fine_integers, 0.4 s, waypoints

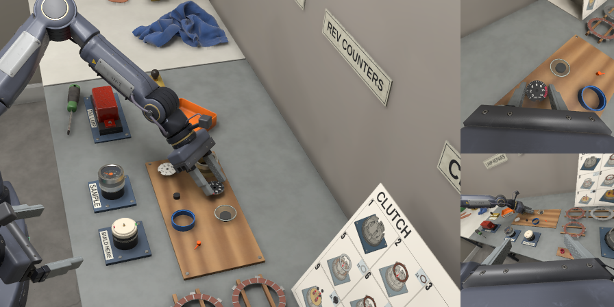R 275 -190 248, 68 56 -48, 51 -83 -24, 110. L 603 138 28, 50 -45 -74, -66 -75 0, 45. Camera 400 -949 1044, 16 75 -64, 98 -18 4
27540,-18974,24830,-23082,-4849,-12416,11000,60331,13808,2767,25358,-9622,9791,4507

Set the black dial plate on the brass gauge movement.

27518,-18938,24844,-23074,-4852,-12430,11000,58043,12424,7910,25731,-8977,9939,4223
